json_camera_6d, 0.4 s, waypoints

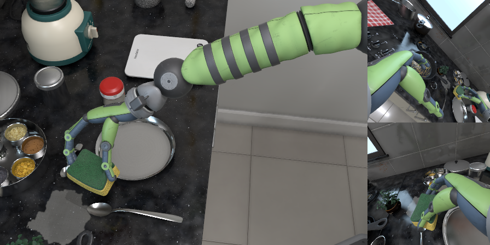R -188 90 861, -30 93 20, -90 -34 25, 79, tips 15 -7 143, 23 86 144, 6 87 144. L -9 293 551, -34 -42 84, 83 -55 6, 118, tips 15 27 141, 23 -110 144, 6 -110 144. Camera 851, 0 -60 -80
{"right": {"position": [-0.188, 0.090, 0.861], "rotation": [-0.305, 0.107, -0.946, -0.904, -0.344, 0.252], "gripper": 0.079, "thumb": [0.015, -0.007, 0.143], "index": [0.023, 0.086, 0.144], "middle": [0.006, 0.087, 0.144]}, "left": {"position": [-0.009, 0.293, 0.551], "rotation": [-0.436, -0.724, -0.535, 0.833, -0.549, 0.065], "gripper": 0.118, "thumb": [0.015, 0.027, 0.141], "index": [0.023, -0.110, 0.144], "middle": [0.006, -0.110, 0.144]}}

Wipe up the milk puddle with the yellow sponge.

{"right": {"position": [-0.163, 0.064, 0.879], "rotation": [-0.288, 0.115, -0.951, -0.915, -0.324, 0.239], "gripper": 0.075, "thumb": [0.015, -0.005, 0.144], "index": [0.023, 0.084, 0.144], "middle": [0.006, 0.085, 0.143]}, "left": {"position": [-0.009, 0.293, 0.551], "rotation": [-0.435, -0.725, -0.535, 0.833, -0.549, 0.066], "gripper": 0.118, "thumb": [0.015, 0.027, 0.141], "index": [0.023, -0.110, 0.144], "middle": [0.006, -0.110, 0.144]}}
